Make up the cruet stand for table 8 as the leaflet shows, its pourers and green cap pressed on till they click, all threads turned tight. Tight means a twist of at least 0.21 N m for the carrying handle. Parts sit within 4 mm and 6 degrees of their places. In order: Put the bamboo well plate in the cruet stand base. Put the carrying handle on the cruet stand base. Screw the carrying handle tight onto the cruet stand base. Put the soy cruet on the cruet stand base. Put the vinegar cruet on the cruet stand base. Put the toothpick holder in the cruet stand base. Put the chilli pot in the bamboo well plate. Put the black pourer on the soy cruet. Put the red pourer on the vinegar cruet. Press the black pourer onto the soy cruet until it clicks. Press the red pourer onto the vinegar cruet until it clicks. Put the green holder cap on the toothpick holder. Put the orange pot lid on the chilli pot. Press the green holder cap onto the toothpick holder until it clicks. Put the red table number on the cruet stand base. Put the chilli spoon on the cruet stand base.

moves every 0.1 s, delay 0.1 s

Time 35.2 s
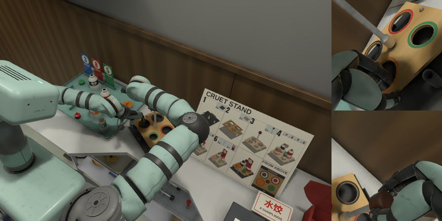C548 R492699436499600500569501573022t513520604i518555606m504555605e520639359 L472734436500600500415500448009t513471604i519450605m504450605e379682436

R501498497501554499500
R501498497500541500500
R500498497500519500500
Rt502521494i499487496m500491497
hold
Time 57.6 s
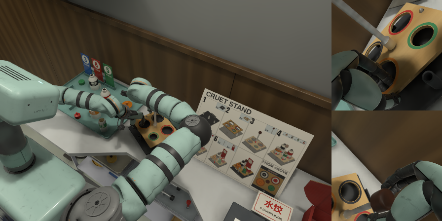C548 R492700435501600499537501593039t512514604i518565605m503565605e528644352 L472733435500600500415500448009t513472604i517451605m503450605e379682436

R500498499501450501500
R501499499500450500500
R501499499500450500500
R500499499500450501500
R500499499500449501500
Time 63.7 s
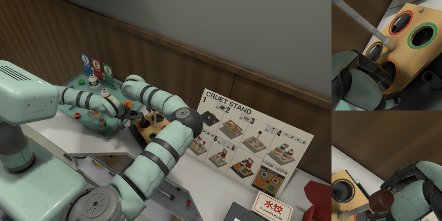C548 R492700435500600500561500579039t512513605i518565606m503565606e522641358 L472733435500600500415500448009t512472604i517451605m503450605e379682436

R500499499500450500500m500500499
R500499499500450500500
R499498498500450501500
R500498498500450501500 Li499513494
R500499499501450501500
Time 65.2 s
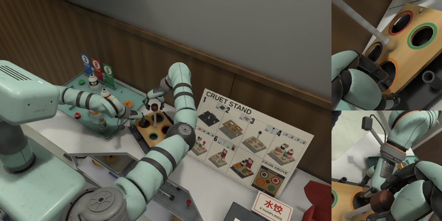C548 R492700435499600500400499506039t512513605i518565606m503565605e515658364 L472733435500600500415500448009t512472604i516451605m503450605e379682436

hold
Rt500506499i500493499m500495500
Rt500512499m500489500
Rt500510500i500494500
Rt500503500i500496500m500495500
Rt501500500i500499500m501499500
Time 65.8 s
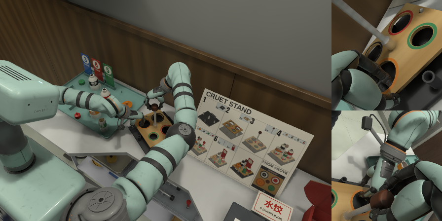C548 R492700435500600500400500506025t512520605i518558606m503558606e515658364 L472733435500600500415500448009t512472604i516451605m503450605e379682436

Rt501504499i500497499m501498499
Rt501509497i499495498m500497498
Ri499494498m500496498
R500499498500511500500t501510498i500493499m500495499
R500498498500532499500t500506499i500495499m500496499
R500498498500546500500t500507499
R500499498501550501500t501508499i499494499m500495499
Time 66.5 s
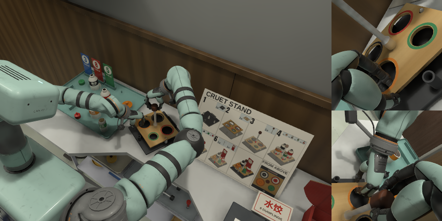C548 R492700435501600500407501537024t512521604i518558605m503558605e521659359 L472733435500600500415500448009t512472604i516451605m503450605e379682436

R500499498501550500500t501509498
R500499499501550500500t501509498i499493498
R499499499501550501500m501494498
R499499499500550501500
R500499499500550500500
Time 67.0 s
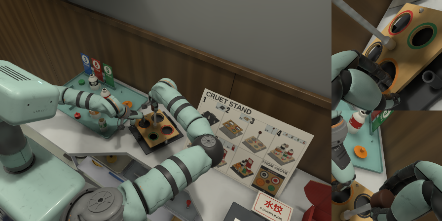C548 R492700435500600500476500597023t512522604i518558605m503558606e532651347 L472733435500600500415500448009t512472604i516451605m503450605e379682436

R500499499501551500500
R500499499501551500500
R500499499500551499500
R500499499500551499500
R500498499500550499500
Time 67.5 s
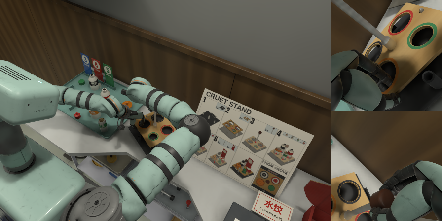C548 R492700435499600500566501575023t513522604i518558605m504557605e523642357 L472733435500600500415500448009t512472604i516451605m503450605e379682436

R501498498500550499500
R501499498500550499500
R500498498501538499500 Lt501484494m501503499
R500498498501518500500
R500498498
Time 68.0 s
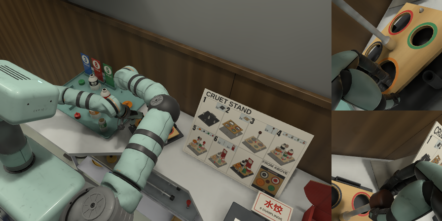C548 R492700436500600500600500504023t513521604i518557605m504557605e503636370 L472733435500600500415500448009t512472604i516451605m503450605e379682436

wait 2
Rt500505499i500497500m500498500
Rt500499500i500499500m500499500
Ri500501500m500501500
Rt500498500i500502500m500502500
Rt500498500i500502500m500502500
Rt500497500i500503500m500503500
Rt500495500i500505500m500506500
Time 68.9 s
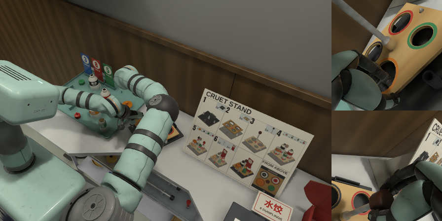C548 R492700435500600500600500502029t513518604i518560605m504559606e502636371 L472733435500600500415500448009t512472604i516451605m503450605e379682436

hold
hold
hold
R500499498500489500500i500501500
R500499498500469500500
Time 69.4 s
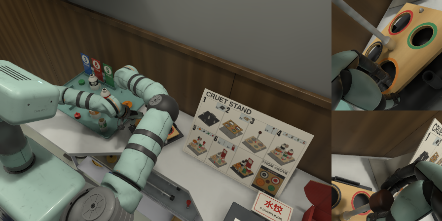C548 R492700436500600500600500505038t513514604i518564605m504565606e502636371 L472733435500600500415500448009t512472604i516451605m503450605e379682436

R499499498500455500500
R500498498500450500500
R500498498500450500500
R499499498500450501500
R499499498500450501500
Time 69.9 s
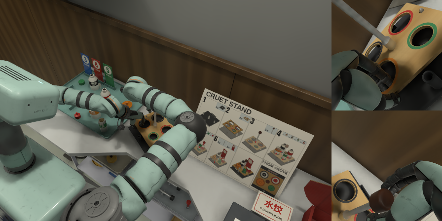C548 R492700435500600500561500579039t513514604i518565605m504565606e520641359 L472733435500600500415500448009t512472604i516451605m503450605e379682436

R500499498500450500500
R500499499500450500500
R500498499500450501500
R501498499500450501500
R500499500500450501500
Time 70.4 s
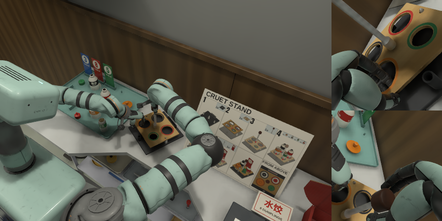C548 R492700435502600499471501596039t513514604i518565605m504565606e532650348 L472733435500600500415500448009t512472604i516451605m503450605e379682436

R499499500500450501500
R500498499500450501500
R499498499500450501500
R499499499500450500500
R498499498501461500500
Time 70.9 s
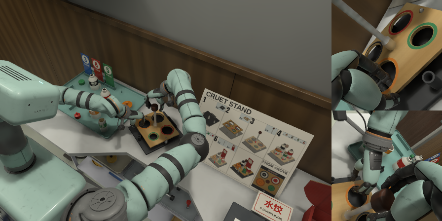C548 R492700435500600500405500532039t513514604i518565605m504565606e524659356 L472733435500600500415500448009t512472604i516451605m503450605e379682436

R498498498501481500500
hold
hold
hold
hold
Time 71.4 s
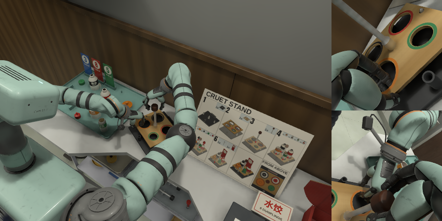C548 R492700435499600501400499506039t513514604i518565605m504565606e515659363 L472733435500600500415500448009t512472604i516451605m503450605e379682436

Rt500503500i500498500m500496499
Rt500508500i500492500m500494499
Rt500511500i500489500
Rt500504500i500495500m500495500
Rt500499500i499500500m500496500
Rt500501500i500498500m500501501
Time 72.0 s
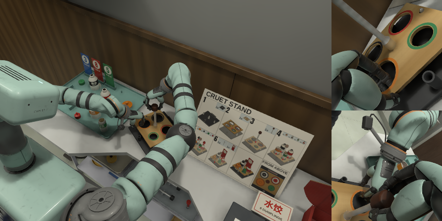C548 R492700435500600501400500506026t513520605i518558606m504559605e515659363 L472733435500600500415500448009t512472604i516451605m503450605e379682436

Rt500506499i500495499m500501500
Rt500509498i500493498m500498499
R500499498500503500500t500506499i500495499m500498499
R500499499500521499500
R500498499500540499500t500506499i499494499e533501471
R500498498500549500500t501508498
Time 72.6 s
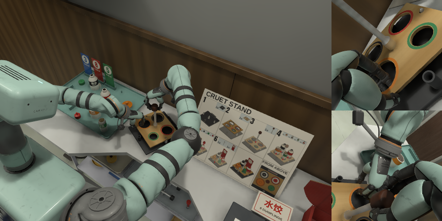C548 R492700435501600500404501528024t513521604i518557606m504558605e519659360 L472733435500600500415500448009t512472604i516451605m503450605e379682436

R500499499501551501500t501509498i499492498m500498499 Li501513495m500505498
R500499499501550501500i499491498m500497499
R500499499501550501500t501510497i499490497m500496499
R500499499501550500500
R500499499500550500500t501510498 Li499512495m500504498
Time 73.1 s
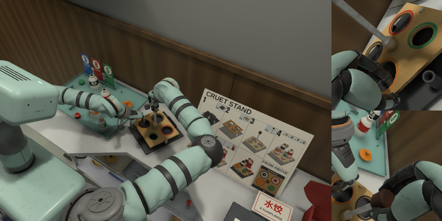C548 R492701435500600500467500594023t513522604i518558605m503558605e532652347 L472733435500600500415500448009t512472604i518451605m503450605e379682436

R501498499500551500500i499491498
R501499499501551500500
R501499499501550499500
R501498499500550499500
R501498499500550500500e463484530
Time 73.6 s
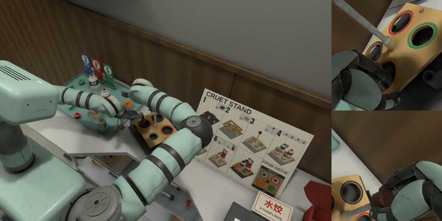C548 R492701435500600500558500582023t513522604i518558606m503558605e524641356 L472733435500600500415500448009t512472604i518451605m503450605e379682436

R501499498500550499500
R501499498500550499500
R501498498501547499500
R501498497501529500500i499491498m500499500
R501498497500510500500
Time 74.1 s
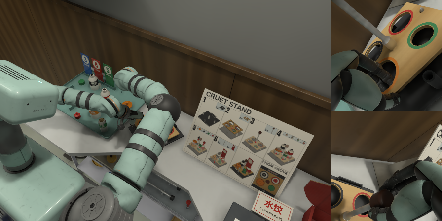C548 R492701436500600500600500506023t514521605i518557606m503557605e503634370 L472733435500600500415500448009t512472604i518451605m503450605e379682436

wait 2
Rt499509498i500494498
Rt500503500i500498500 Lt502484495
Rt500499500i500501500m500501500
Rt500499500m500502500
R500499498t500499500i499502500m500503500
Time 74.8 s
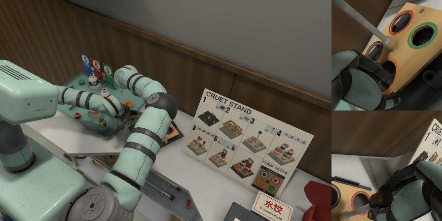C548 R492700435500600500600500502026t514519605i518558606m503558605e501634371 L472733435500600500415500448009t513472604i518451605m503450605e379682436

Rt499498500i500502500m500503500
Rt499495500i500506500m500506500
Rt499494499i500506499
Rt499496499
Ri500502500
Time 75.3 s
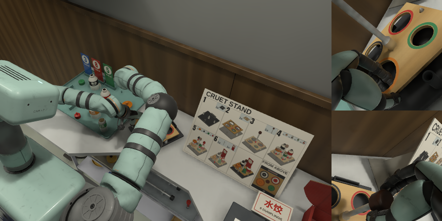C548 R492701435500600500600500502036t514515605i518563606m503564605e501634371 L472733435500600500415500448009t513472604i518451605m503450605e379682436

R500498498501496500500t499500500
R500499498500479500500
R500499498500460500500
R500499498500452501500
R500498498500450501500
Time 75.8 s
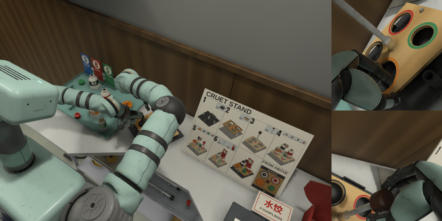C548 R492701435500600500594500533039t513513604i518565606m503565605e509635367 L472733435500600500415500448009t513472604i518451605m503450605e379682436

R500498498500450500500
R500499499501450500500
R500499499500450501500
R500498498500450501500e521514477
R500499498501450500500
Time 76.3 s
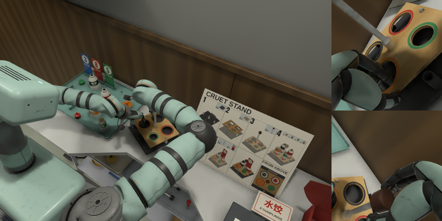C548 R492701435500600499528501596039t513513604i518565606m503565605e528644352 L472733435500600500415500448009t513472604i518451605m503450605e379682436

R500499499501450500500
R500498500500450501500
R500498500500450501500
R500499499500450501500
R499499499500450500500
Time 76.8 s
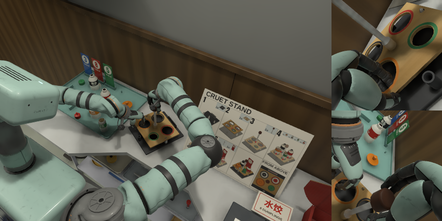C548 R492701435501600500431501572039t513513604i518565606m503565605e529656351 L472733435500600500415500448009t513472604i518451605m503450605e379682436

R498498499500450500500
R499498499500453500500
R499498498500471500500
R498498498500490499500
hold
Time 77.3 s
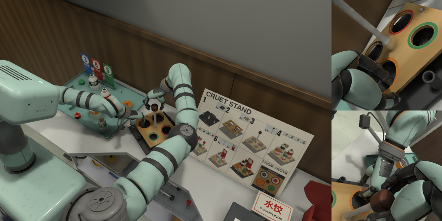C548 R492701435499600500400499508039t513513604i518565606m503565605e516658363 L472733435500600500415500448009t513472604i518451605m503450605e379682436

hold
hold
hold
Rt500506500i500494500m500495500
Rt500511500i500489500m500489500
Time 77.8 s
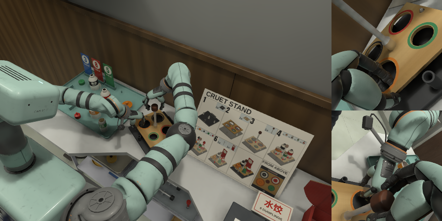C548 R492701435500600500400500506039t513514604i518565606m503565605e515658364 L472733435500600500415500448009t513472604i518451605m503450605e379682436

Rt500504500i500497500m500499500
Ri500498500m500499500
Rt500501500i500497500m500499500
Rt500506499i500493499m500496500
Rt501510498i500491498m500495499
R500499498t501507498i499494498m500497499
R500499498500511500500
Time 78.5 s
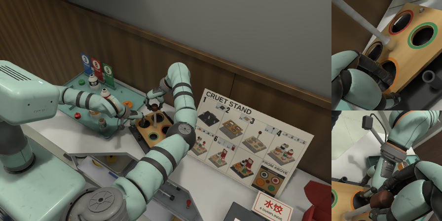C548 R492701435500600500400500506024t513521604i518557606m503558605e515658364 L472733435500600500415500448009t513472604i518451605m503450605e379682436

R500499498500532500500 Lt502483493m501504499
R500499498500546500500i500494499
R501498498501550500500t501508498
R501499499501550500500t501509498i500492498m500497499
R500499499501550501500
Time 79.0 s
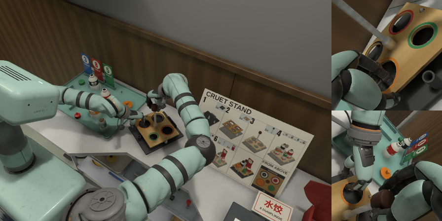C548 R492701435501600500428501569024t513522604i518558606m503558605e528657352 L472733435500600500415500448009t513471604i518450605m503450605e379682436

R500499499501550501500i499491498m501496499
R500499499501550500500e499480501
R500499498500551500500
R501499499501551500500m500496499
R501499499501551500500
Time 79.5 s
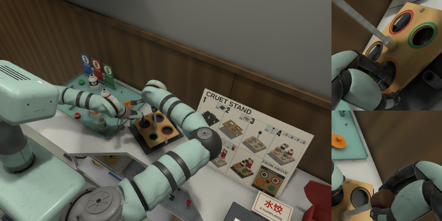C548 R492701435500600499514501599023t513522604i518558606m504558605e530646349 L472733435500600500415500448009t513471604i518450605m503450605e379682436

R501498498500551500500
R501499498500550499500
R501499498500550499500e461484530
R501499498500550499500
R501498498500550499500
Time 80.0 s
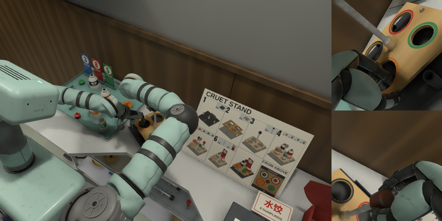C548 R492701435499600500589501546023t514521604i518557606m504557605e515638363 L472733436500600500415500448009t513471604i518450605m503450605e379682436

R501498498500539499500
R500498497500519500500
R500498497
hold
hold
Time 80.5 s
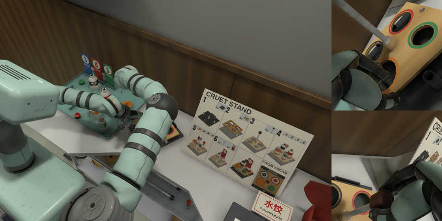C548 R492701436500600500600500501024t513521604i518557606m504557605e501635371 L472733436500600500415500448009t513471604i518450605m503450605e379682436

Rt500505499i499496499m500499500
Rt499500500i500499500m500501500
Rt500499500i500501500
Rt500498500i500502500m500502500
Rt500498500i500502500m500502500 Lt502484494m500505497
Rt500497500i500502500m500503500
Rt500495500i500507500m500506500
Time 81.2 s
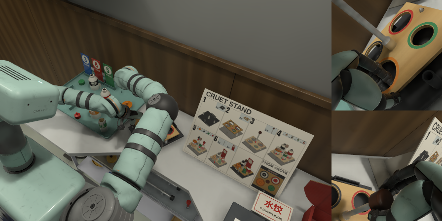C548 R492701435500600500600500502029t513518604i518560606m504559605e501635371 L472733435500600500415500448009t513471604i518451605m503450605e379682436

Rt500496500i499506499
hold
hold
R500499498500487500500
R500499498500466500500
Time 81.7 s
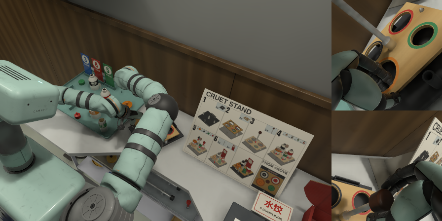C548 R492701435500600500600500505039t513514604i518566605m503565605e501635371 L472733435500600500415500448009t513471604i518451605m503450604e379682436

R500498498500451500500i500499500
R500498498500446500500
R500499498501446500500
R500499498501446501500
R500498498500446501500
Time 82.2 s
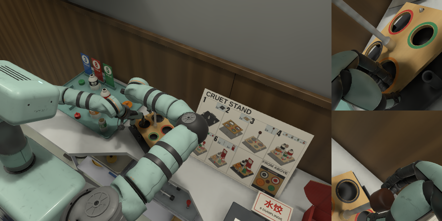C548 R492701435500600500547500588039t513514604i518565605m504565605e525643355 L472733435500600500415500448009t513471604i518451605m503450604e379682436

R500498499500445500500
R500499499500445500500
R500498499500446501500
R500498499500446501500
R499498500500446501500
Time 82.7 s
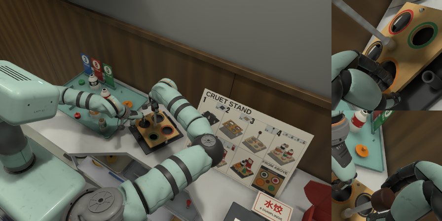C548 R492701435501600499457501590039t513514604i518565605m504565605e532651347 L472733435500600500415500448009t513471604i518451605m503450604e379682436

R499499500500446501500
R499499499501445501500
R498498498501457501500
R498498498500480500500
R499498498500495499500
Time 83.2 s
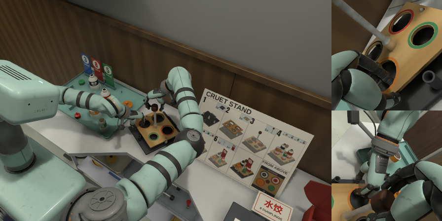C548 R492701435499600500403499523039t513514604i518565605m504565605e521659359 L472733435500600500415500448009t513471604i518451605m503450604e379682436

hold
hold
hold
Rt500502500i500498500m500497500
Rt500508500i500492500m500492500
Rt500503500i500496500m500497500
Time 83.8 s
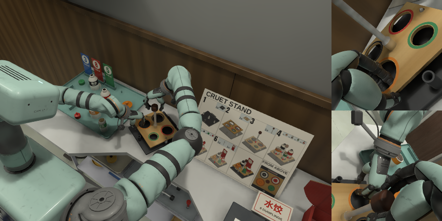C548 R492701435500600500402500522036t513515604i518564605m504563605e520659360 L472733435500600500415500448009t513471604i518451605m503450604e379682436

Rt500506500i500497500m500499500
Rt499500500m500498500
Rt499503500i500496500m500495500
Rt500504500m500495500
Rt500504500i500501500m500500499
Rt500504499i500498499m500498499
Rt501512497i500492498m500495498
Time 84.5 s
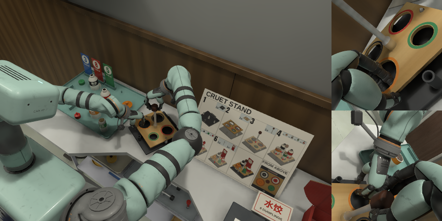C548 R492701435500600500402500522026t513520605i518559605m503559605e520659360 L472733435500600500415500448009t513471604i518451605m503450604e379682436

Rt502518495i500487497m500492498
Rt501518494m500492497
R499499498500504500500t501516496m500492498
R500499499500522500500t501513497i499492498m501494498
R500499499500540500500
R500499498500548500500t501514496i499492498e526488473
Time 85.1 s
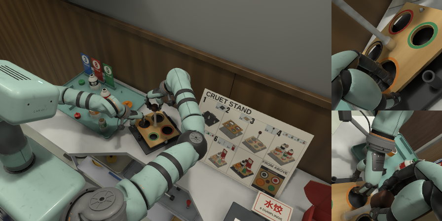C548 R492701435501600500414501551023t513522604i518556605m504557605e526659354 L472733435500600500415500448009t513471604i518451605m503450604e379682436

R500499498501550500500t502516495i499490497m500493498
R500499499501551500500t502518495i499489497m500492498
R500499499501551500500t503519494i499488496m500491497
R500499498500550501500
R501499499500550501500
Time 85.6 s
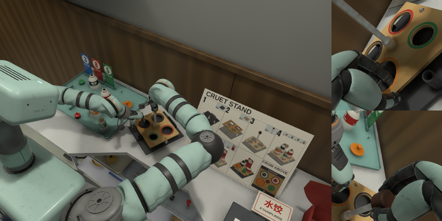C548 R491701435500600500492500600022t512523604i518557605m503558605e531645348 L472734435500600500415500448009t513471604i518451605m503450604e379682436

R501499499500551500500
R501498498501551499500 Lt501484494i499513495m500504499
R501498498500551499500t502516495i499489497m500492497
R501499498500551499500t504518494i498487496m500491497
R501498498500551499500
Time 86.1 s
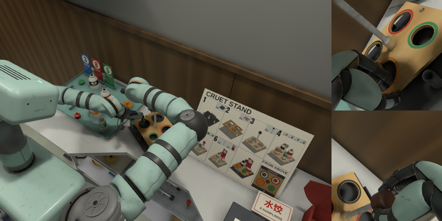C548 R491701435499600500571501571022t509523604i519557605m503558605e521638358 L472734435500600500415500448009t513471604i518451605m503450605e379682436

R502498498500548499500t509518494
R501498497500530499500
Rt512519494m501493498
R499498498500502500500
hold
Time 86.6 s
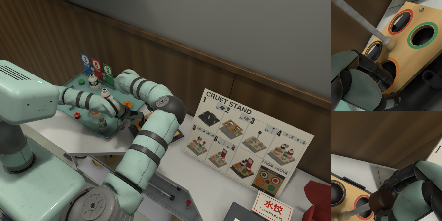C548 R492701435500600501597500524021t507523603i518557605m504555605e506634368 L472734435500600500415500448009t513472604i518451605m503450605e379682436

R499498499t513519494m500495498
Rt511514496i499490497m500496498
Rt504505499i499497499m500499499
Rt500499500i500501500m500501500
Rt500499500i500501500m500501500
Rt500498500i500501500m500501500
Rt501498500i500502500m500502500
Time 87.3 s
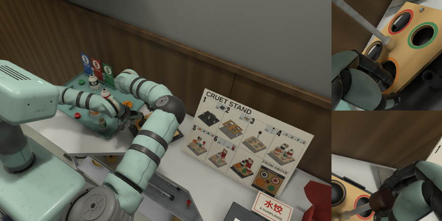C548 R492701435500600501597500523024t506521603i519559605m503557605e506634368 L472734435500600500415500448009t513472604i518451605m503450605e379682436

Rt501494500i500505500m500506500
Rt504493501i499507500m500508500
Rt504495501i499505500m500506500
Rt504497501i499501500m500502500
Rt503499500
